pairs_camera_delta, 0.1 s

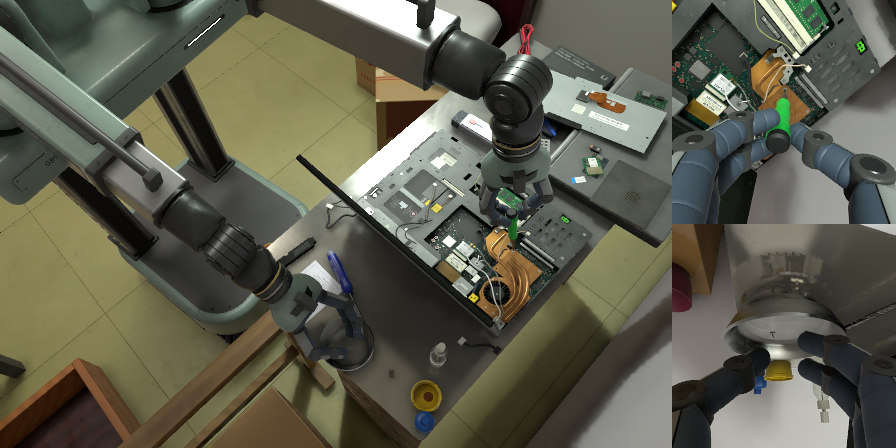R 15 188 802, 68 62 39, 50 -78 38, 20, tips 0 -19 146, 12 18 147, -12 18 147. L 275 -17 769, 26 57 78, 96 -10 -25, 6, tips 0 11 145, 12 -11 146, -12 -13 146. Camera 828, -10 -48 -87

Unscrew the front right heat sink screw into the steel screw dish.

R: position x=+0 y=+0 z=+0 grip=+1 thumb thumb_x=+0 thumb_y=+0 thumb_z=+0 index index_x=+0 index_y=+0 index_z=+0 middle middle_x=+0 middle_y=+0 middle_z=+0 | L: position x=+3 y=+1 z=+2 rotation rx=-9.7 ry=-21.6 rz=-29.5 grip=-6 thumb thumb_x=+0 thumb_y=-15 thumb_z=-7 index index_x=+0 index_y=+12 index_z=-5 middle middle_x=+0 middle_y=+14 middle_z=-6
